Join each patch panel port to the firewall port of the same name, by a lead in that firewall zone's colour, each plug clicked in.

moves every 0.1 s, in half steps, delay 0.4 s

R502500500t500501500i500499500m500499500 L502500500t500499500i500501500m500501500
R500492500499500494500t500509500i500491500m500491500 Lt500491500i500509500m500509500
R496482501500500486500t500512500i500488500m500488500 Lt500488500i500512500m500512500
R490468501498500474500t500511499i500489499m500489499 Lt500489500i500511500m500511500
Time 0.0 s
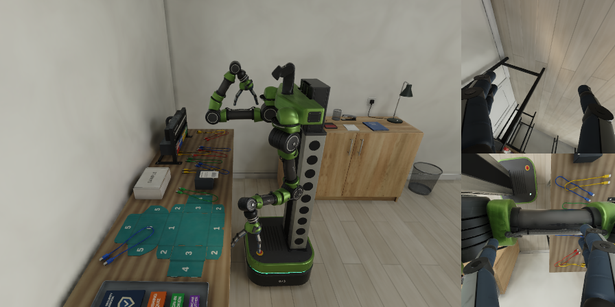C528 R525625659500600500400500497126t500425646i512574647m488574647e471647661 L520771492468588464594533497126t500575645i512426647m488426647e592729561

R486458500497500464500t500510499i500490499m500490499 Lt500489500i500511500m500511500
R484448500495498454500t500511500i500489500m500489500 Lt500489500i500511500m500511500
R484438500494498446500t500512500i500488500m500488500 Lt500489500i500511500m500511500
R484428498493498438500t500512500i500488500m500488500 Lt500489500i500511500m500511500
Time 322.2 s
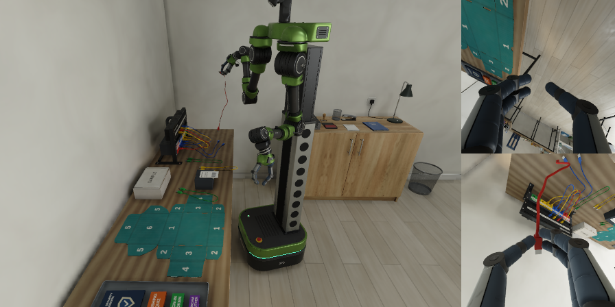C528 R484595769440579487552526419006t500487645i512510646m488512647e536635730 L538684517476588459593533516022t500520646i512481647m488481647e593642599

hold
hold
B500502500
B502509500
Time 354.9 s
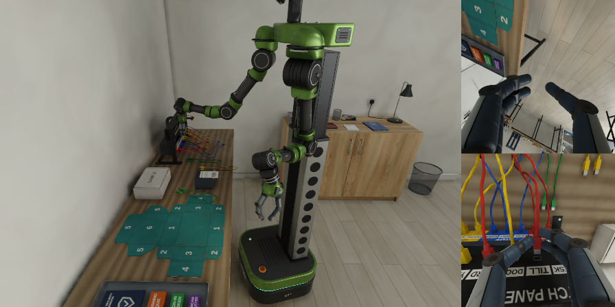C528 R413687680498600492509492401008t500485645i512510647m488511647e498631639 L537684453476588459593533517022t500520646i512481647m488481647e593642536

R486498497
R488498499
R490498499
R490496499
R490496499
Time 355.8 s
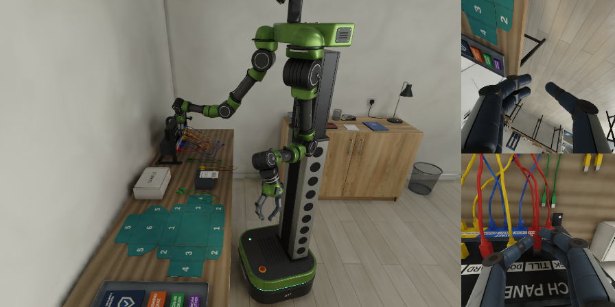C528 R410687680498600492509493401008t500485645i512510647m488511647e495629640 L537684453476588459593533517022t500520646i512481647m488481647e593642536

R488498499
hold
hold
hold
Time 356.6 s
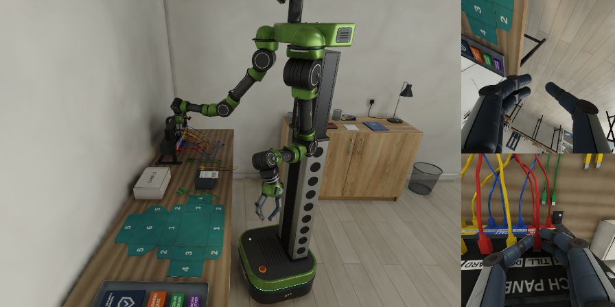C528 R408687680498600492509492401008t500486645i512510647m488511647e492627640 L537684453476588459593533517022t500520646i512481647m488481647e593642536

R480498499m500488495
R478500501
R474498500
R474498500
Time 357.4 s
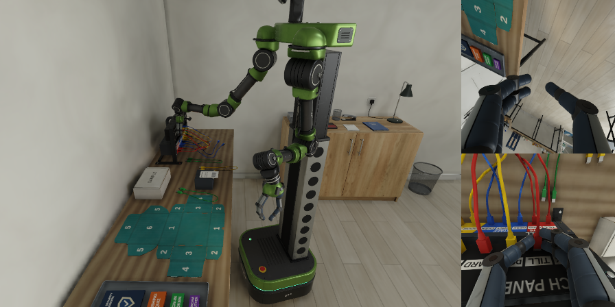C528 R407687680493599492510492401007t500486645i512510647m488511647e494628640 L538684453476588459593533517022t500520646i512481647m488481647e593642536

hold
R492500497
R500500498t500509497i500492497m500491497
R502500498t500503499i500497499m500497499
Rt500499500i500501500m500501500
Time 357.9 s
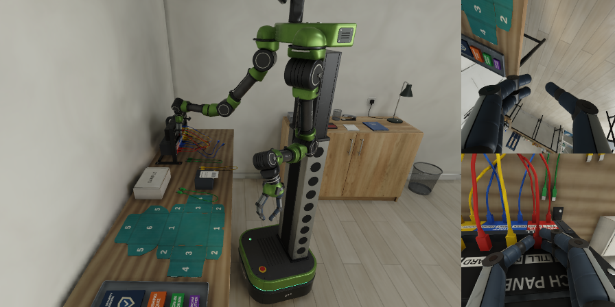C528 R406687680493599492510492401007t500486645i512510647m488511647e493627640 L538684453476588459593533517022t500520646i512481647m488481647e593642536

Rt500498500i500502500m500502500
Rt500497500i500504500m500503500
Rt500497500i500505500m500505500
Rt500495500i500508500m500509500
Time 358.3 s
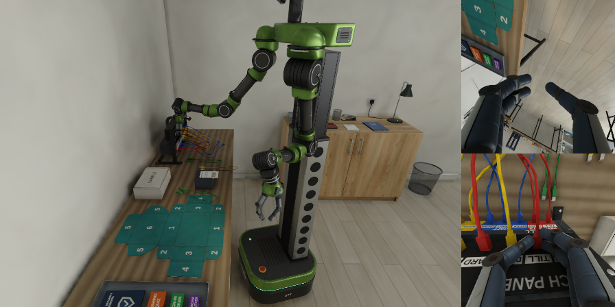C528 R407687680492599492510493401008t500485645i512510647m488511647e494628640 L537684453476588459593533517022t500520646i512481647m488481647e593642536

Ri500506500m500510500
Rt500499500m500509500
Ri500501500
hold
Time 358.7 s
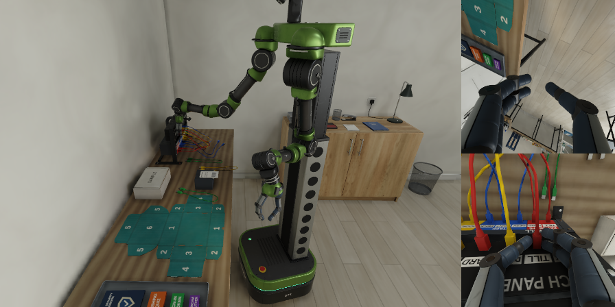C528 R406687680492599492510493401015t500481645i512515647m488513646e494628640 L537684453476588459593533517022t500520646i512481647m488481647e593642536

Rm500501500
Rm500499500
Rm500497500
Rm500496500
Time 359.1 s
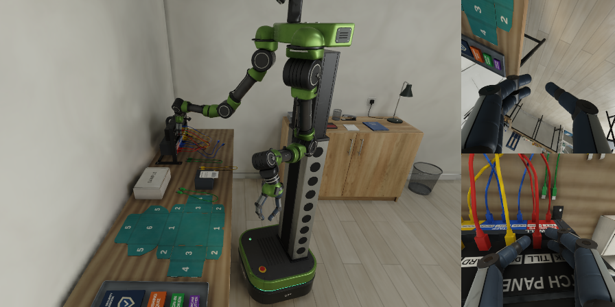C528 R406687680492599492510493401025t500479645i512519647m488523646e494628640 L537684453476588459593533517022t500520646i512481647m488481647e593642536

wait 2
R510478501
R522458499
R539442491
R556442474498500500500
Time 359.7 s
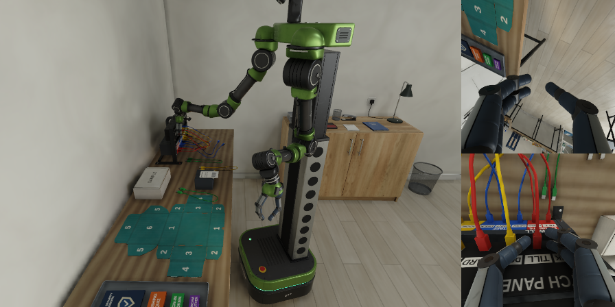C528 R406687680492599492510493401023t500480645i512519647m488520647e495628640 L537684453476588459593533517022t500520646i512481647m488481647e593642536

R562464440498498500500
R562488406496498500500
R558508382
R553518369
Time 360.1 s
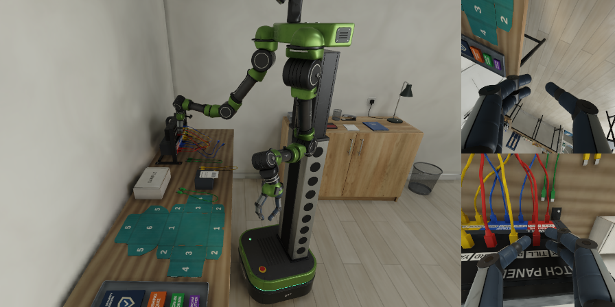C528 R410681679492599492510493401023t500480645i512519647m488519646e497630639 L537684453476588459593533517022t500520646i512481647m488481647e593642536

R551524367498498500500
R551526367
R551526369
R551524369500498500500
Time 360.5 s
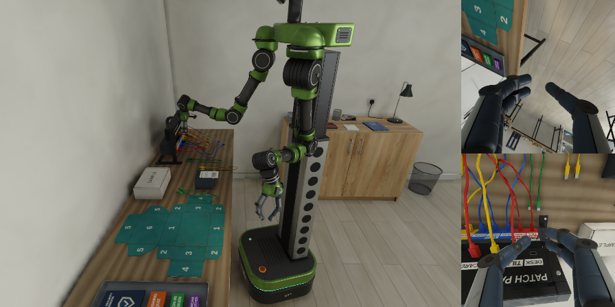C528 R419679665492599490511491401023t500480645i512519647m488519646e507637634 L537684453476588459593533517022t500520646i512481647m488481647e593642536

R551524369
R551526369
R551526367502498502500
R551526369
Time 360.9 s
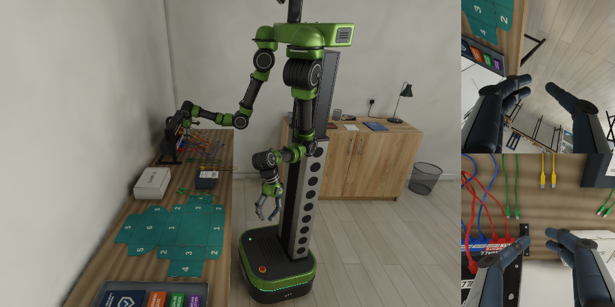C528 R427684644491599490511491401023t500480645i512519647m488519646e517641626 L537684453476588459593533517022t500520646i512481647m488481647e593642536

R551524369
R551524369502500502500
R551524369502500504500
R551526371504500504500
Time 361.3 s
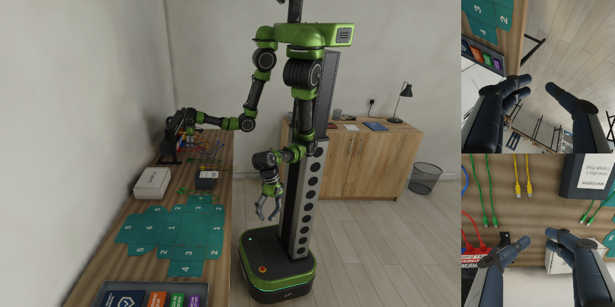C528 R434688623491599491512493401023t500480645i512519647m488519646e525644621 L537684453476588459593533517022t500520646i512481647m488481647e593642536

R548524381504498504500
R543520391
R536518406502498504500
R531514422
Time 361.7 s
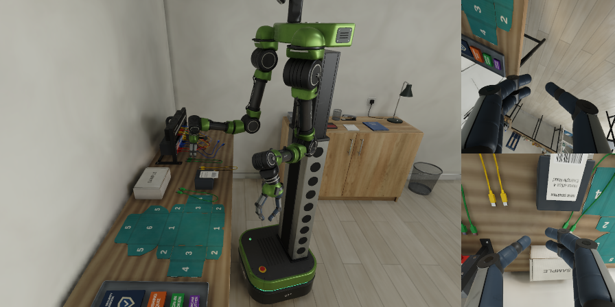C528 R442692602489599493513494401023t500480645i512519647m488519646e530645617 L537684453476588459593533517022t500520646i512481647m488481647e593642536

R521510449
hold
R507502490500500500500
hold
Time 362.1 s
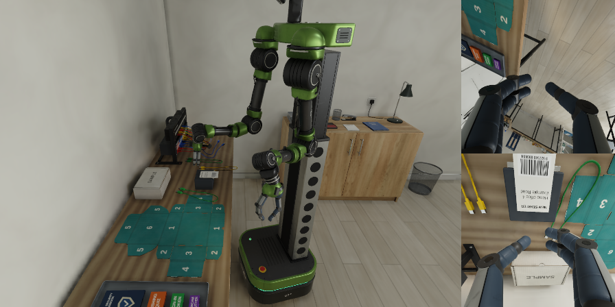C528 R448695585487599495513497401023t500480645i512519647m488519646e532645614 L537684453476588459593533517022t500520646i512481647m488481647e593642536

R502498500
hold
hold
hold
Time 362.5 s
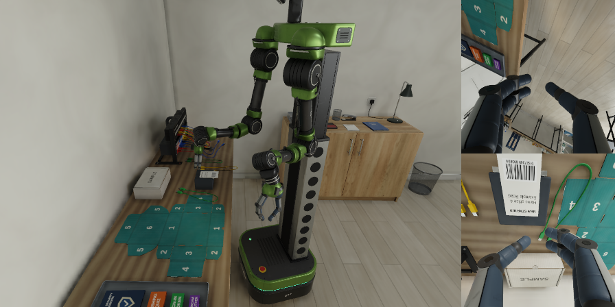C528 R450696580486599495514497401023t500480645i512519647m488519646e532645612 L537684453476588459593533517022t500520646i512481647m488481647e593642536

R500498504
hold
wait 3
R502500500 B499497500
B496487500
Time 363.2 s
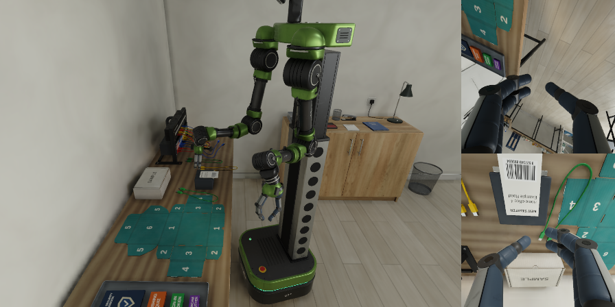C528 R450696580486599496514497401023t500480645i512519647m488519646e532645612 L537684453476588459593533517022t500520646i512481647m488481647e593642536

B492472500
B488458500
B485448501
B484442501
B483441500
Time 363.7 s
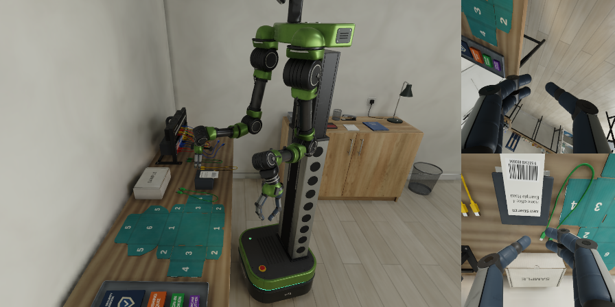C528 R450696582486599496514498401023t500480645i512519647m488519646e532645614 L537685455476588459593533517022t500520646i512481647m488481647e593642538

B484444500
B486451500
B489461501
B492474500
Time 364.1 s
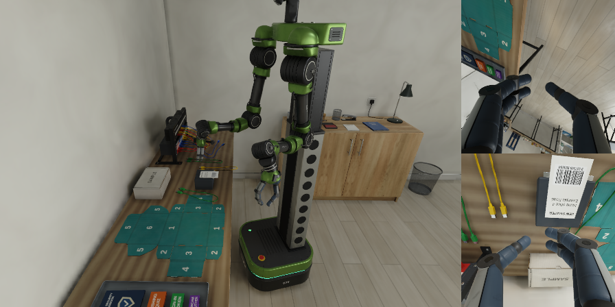C528 R451696607486599495514497401023t500480645i512519647m488519646e533645635 L539684480476588458593533517022t500520646i512481647m488481647e594642559

B497488500
R502498494
hold
hold
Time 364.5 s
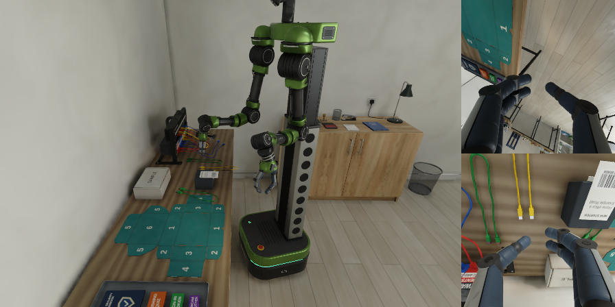C528 R452696627486599495514497401023t500480645i512519647m488519646e533645657 L539684500476588458593533517022t500520646i512481647m488481647e594642580

hold
hold
hold
hold
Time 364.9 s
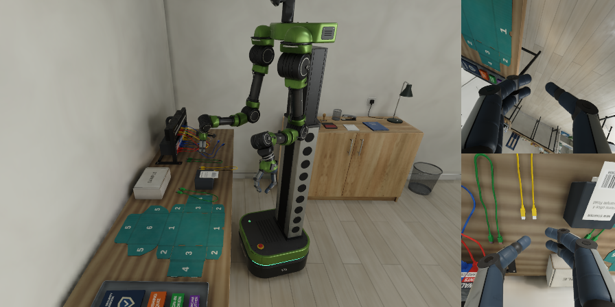C528 R452696627486599496514498401023t500480645i512519647m488519646e533645660 L539685500476588459593533517022t500520646i512481647m488481647e594642583

hold
hold
hold
R502508500e500510500 L502508500e500510500
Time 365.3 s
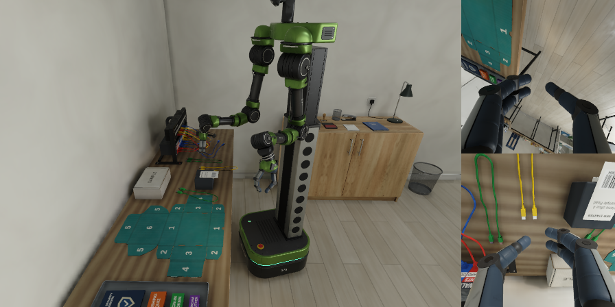C528 R452696628486599495514497401023t500480645i512519647m488519646e534645660 L539684501476588459593533517022t500520646i512481647m488481647e594642583

R504522502e500524500 L504522502e500524500
R504540502e500540500 L504538502e500540500
R502544502e500546500 L502544502e500546500
R500536500e500538500 L500536502e500540500
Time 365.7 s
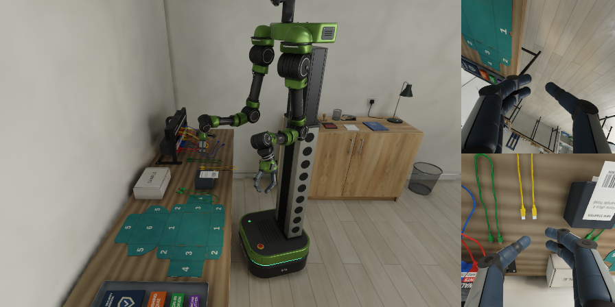C528 R452696627486599496514498401023t500480645i512519647m488519646e533645660 L539684501476588459593533517022t500520646i512481647m488481647e594642583

hold
hold
R502500502
hold
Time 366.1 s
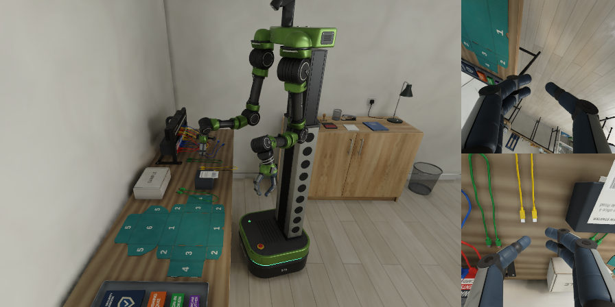C528 R452702628486599496514497401023t500480645i512519647m488519646e534649660 L539690501476588459593533517022t500520646i512481647m488481647e594647584

hold
R502522502502502498500 L502500500
R502544504502504494500
R502566504505506492500
R500574506505508492500
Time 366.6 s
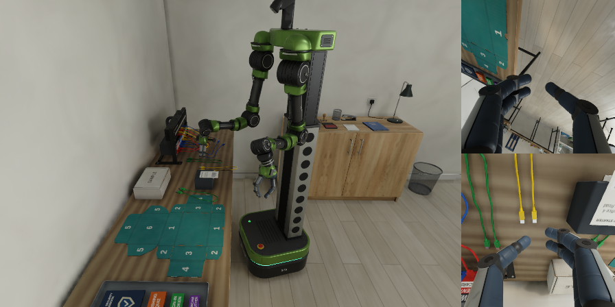C528 R452704628486599496514497401023t500480645i512519647m488519646e533652660 L539692501476588459593533517022t500520646i512481647m488481647e594650583

R500572506505508492500
R502562506502508494500
R502540504
R502520502500502498500
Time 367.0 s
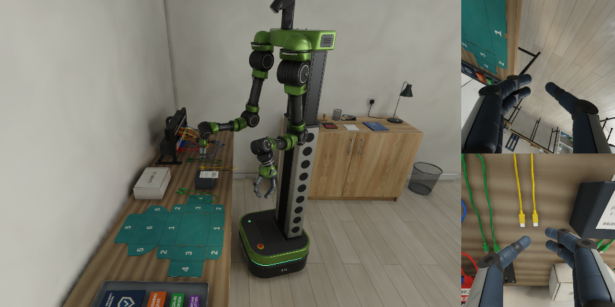C528 R452709628489599497512498401023t500480645i512519647m488519646e532652659 L539692501476588459593533517022t500520646i512481647m488481647e594650583

hold
hold
hold
hold
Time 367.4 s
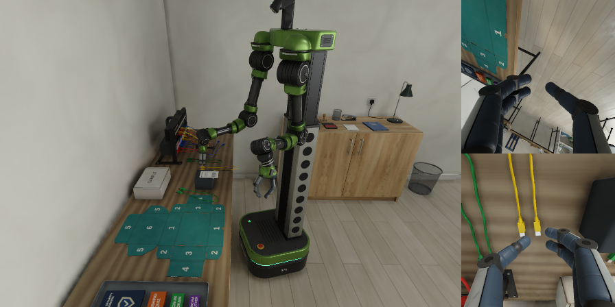C528 R452720629492600499508500400023t500480645i512519647m488519646e529651658 L539692501476588459593533517022t500520646i512481647m488481647e594650583

hold
R504516502498500500500
R508536505496498500500
R510552507494498500500
R508556507494498500500
R506550504
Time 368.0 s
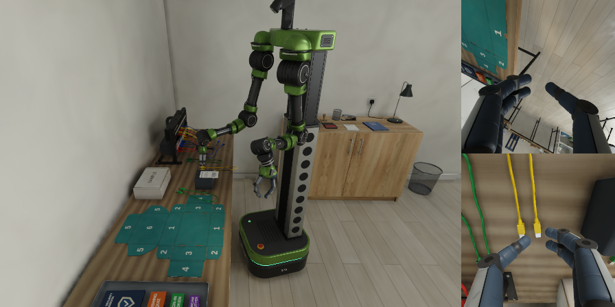C528 R452721629493600499508500400023t500480645i512519647m488519646e529651657 L539692501476588459593533517022t500520646i512481647m488481647e594650583

R504542502
R502526500
hold
R502504500
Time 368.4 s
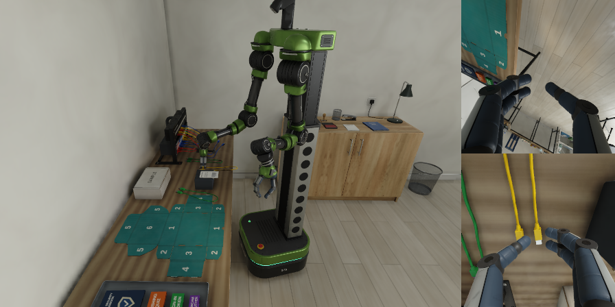C528 R453727629493600497509498400023t500480645i512519647m488519646e529651658 L539692501476588459593533517022t500520646i512481647m488481647e594650583

hold
Rt500503500i500496500m500496500
Rt500504500i500495500m500495500
Rt500504500i500495500m500495500
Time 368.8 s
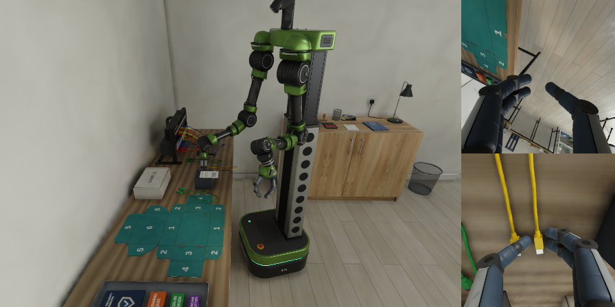C528 R453733629493600496509497400022t500480645i512519647m488519646e528651657 L539692501476588459593533517022t500520646i512481647m488481647e594650583

Rt500504500i500495500m500495500
Rt500504500i500495500m500495500
Rt500504500i500495500m500495500
Rt500499500i500494500m500500499
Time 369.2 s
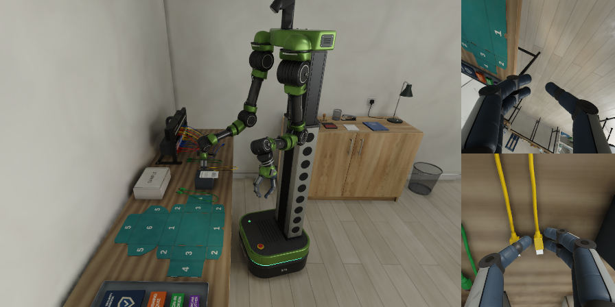C528 R453733629493600496509497400018t500482645i512517647m488517647e528651657 L539692501476588459593533517022t500520646i512481647m488481647e594650583

Ri500494500
Rt500504499i500498499m500496499
Rt500511496i500495497m500491498
Rt500516493i500492495m500488496
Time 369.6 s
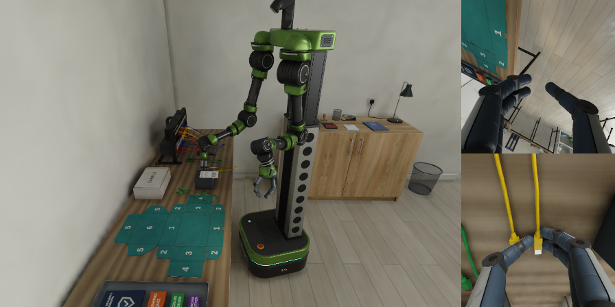C528 R453733629493600496509497400010t500485645i512512647m488513647e528651657 L539692501476588459593533517022t500520646i512481647m488481647e594650583

Rt500515493i500489495m500487495
Rt500514494
hold
hold
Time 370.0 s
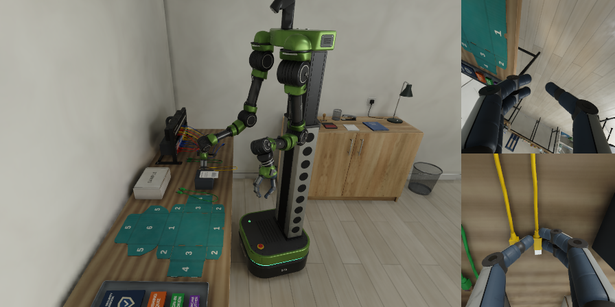C528 R453733629493600496509497400008t500485645i512509647m488512647e528651657 L539692501476588459593533517022t500520646i512481647m488481647e594650583

R502496502 L502494502
R502484502e500484500 L502484502e500484500
R502466502e500466500 L502466502e500466500
R500446500e500450500 L502446500e500450500
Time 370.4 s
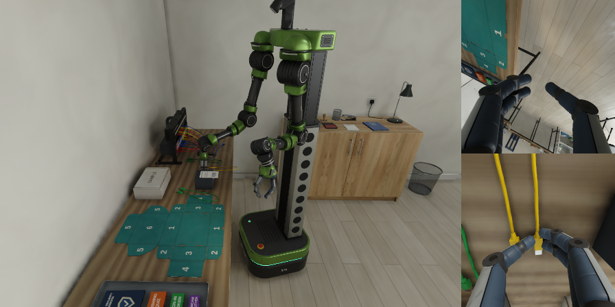C528 R453733629493600496509497400006t500487644i512509646m488512647e528651657 L539692501476588459593533517022t500520646i512481647m488481647e594650583

R500432500e502444500 L502432500e498444498
R502430500e502444500 L502432500e498444498
R502436500e500444500 L502438500e498444498
R502442502e500444500 L502442502e500444500
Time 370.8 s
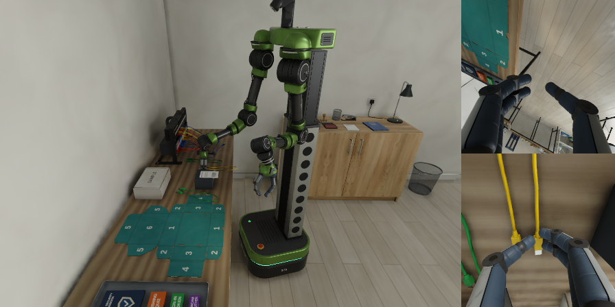C528 R453730629493600496509497400006t500487644i512509646m488512647e528649658 L539689501476588459593533517022t500520646i512481647m488481647e594648583

R502444500e498444500 L502444502e500444500
R500446502e498444500 L502446502e500444500
R502456500e496444498 L502456500e502444500
R502472502e496458498 L502472500e502458500
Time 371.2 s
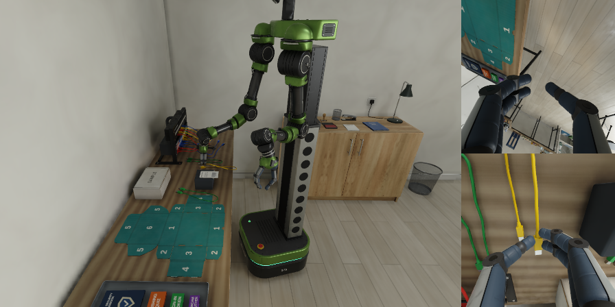C528 R453719629493600496509497400006t500487644i512509646m488512647e529640658 L539678501476588459593533517022t500520646i512481647m488481647e594639583

R502486500
hold
hold
hold
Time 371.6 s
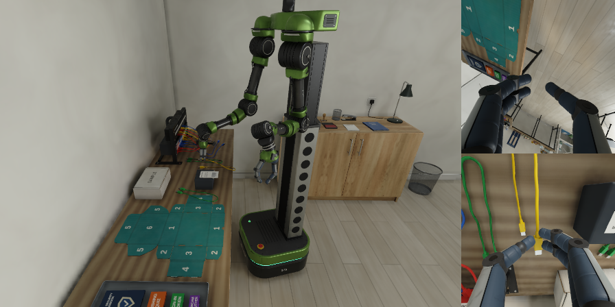C528 R453711629493600496509497400006t500487644i512509646m488512647e529632658 L539670501476588459593533517022t500520646i512481647m488481647e594631583

R502490502498500500500
R504482502496500498500
R504470504494502498500
R504460504492502495500
R506446504490504495500 L502498502
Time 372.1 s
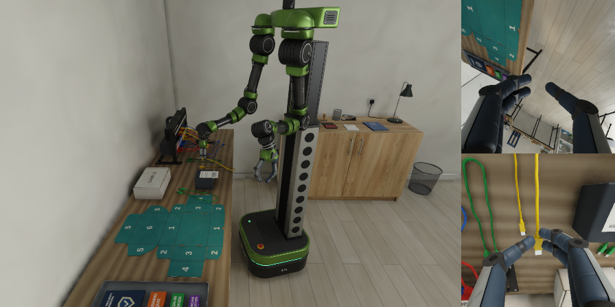C528 R453711629493600496509497400006t500487644i512509646m488512647e528628657 L539670501476588459593533517022t500520646i512481647m488481647e594628584

R506434504488504497500
R508422507486502499500
R510412507482500501500
R510398507480500503500
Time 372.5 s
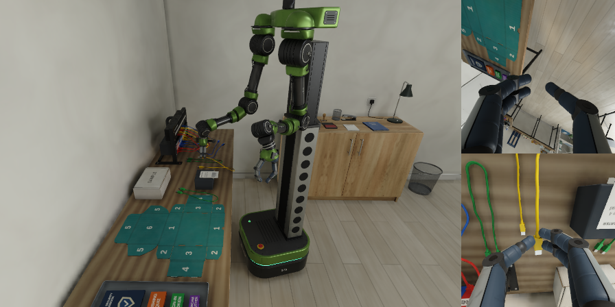C528 R453707630494600494508494401006t500487644i512509646m488512647e529629659 L539669501476588459593533517022t500520646i512481647m488481647e594628584

R509386509476500506500
R511374509473498510500
R515364509471498512500
R515356509471496516500
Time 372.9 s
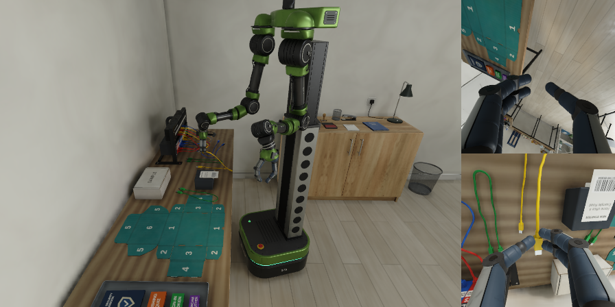C528 R454696630495599486507487401006t500487644i512509646m488512647e533630662 L539669501476588459593533517022t500520646i512481647m488481647e594628584

R515354509471496520500
R513354509470494526500
R509356509470494530500
R503360508469492536500
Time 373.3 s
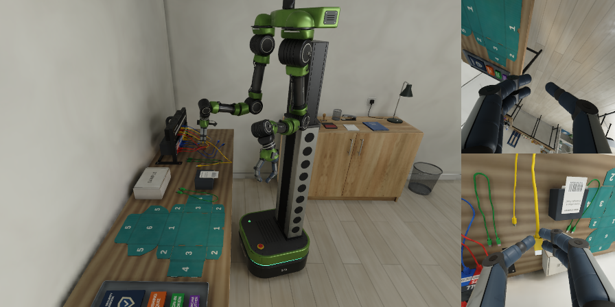C528 R455677631491596472508473404006t500487644i512509646m488512647e539631666 L539669501476588459593533517022t500520646i512481647m488481647e594628584

R497362508469492540500
R491370511471492542500
R487376517471494542500
R482386529473494542500
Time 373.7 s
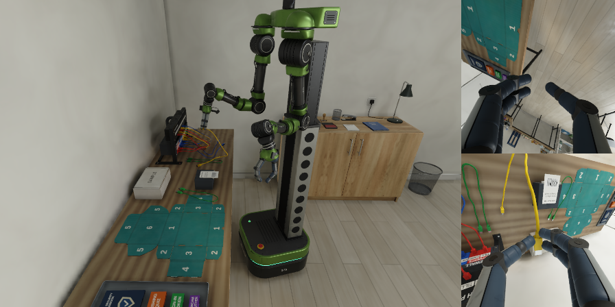C528 R457653632480588457515459410006t500487644i512509646m488512647e544632669 L539669501476588459593533517022t500520646i512481647m488481647e594628583

R479398539475494540500
R477412551477496539500
R476424560481496537500
R475434572484498533500
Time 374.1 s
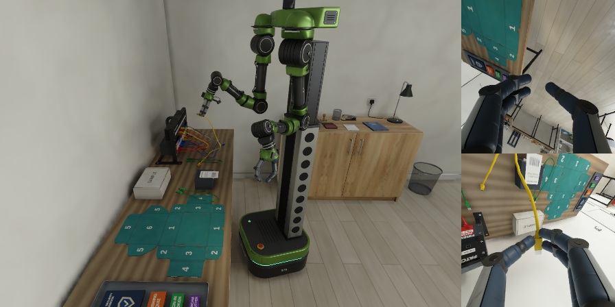C528 R455632633464574443529450418006t500487644i512509646m488512647e548632670 L539669501476588459593533517022t500520646i512481647m488481647e594628583

R476444583486498531500
R484452595490500527500
R493460606492500524500
R506464619497500518500
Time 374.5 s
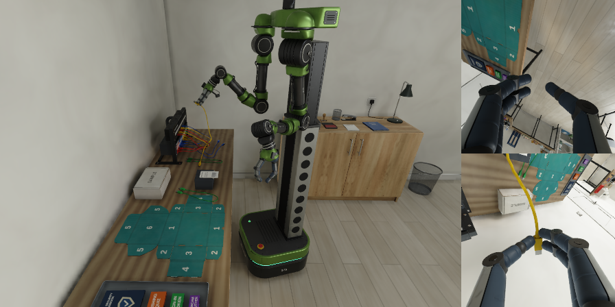C528 R451616640452556433542448426006t500487644i512509646m488512647e550632671 L539669501476588459593533517022t500520646i512481647m488481647e594628583

R517468627499500514500
R529470632503502510500
R537472633506502506500
R545470629508502505500
